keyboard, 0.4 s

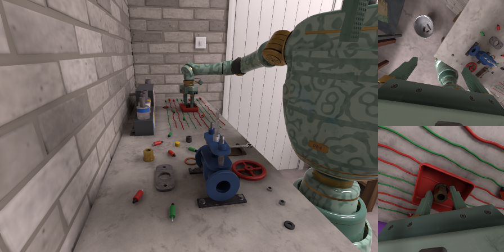R -2 306 1184, -1 100 -1, 71 0 -70, 43. L 198 -22 174, 0 100 0, -48 0 87, 110. Base. Camera 334, 0 35 94, 100 0 0

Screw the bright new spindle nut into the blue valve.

R> a1 r30 s4 q1
